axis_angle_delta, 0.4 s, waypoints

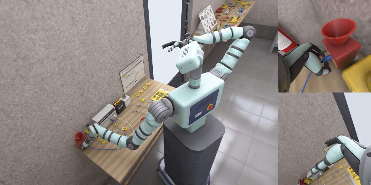R 308 -51 591, 23 95 -23, 95 -27 -16, 81, tips 13 -10 103, 18 89 104, 3 90 105. L 361 677 45, 41 -1 -91, 34 -93 16, 11, tips 13 -24 89, 14 -58 92, 6 -37 54. Base. Camera -519 622 1186, 66 -33 -67, -54 -83 -11

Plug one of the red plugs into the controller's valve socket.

right position: 0.0 -0.1 0.0; rotation: 0.73 -0.68 -0.05 0.1
left position: -2.7 -1.4 4.9; rotation: 0.11 0.01 -0.99 15.1; gripper: 1.7; thumb: 0.1 0.5 0.1; index: 0.0 -0.3 0.0; middle: -0.1 0.0 0.7
base: 0.0 0.0 0.0
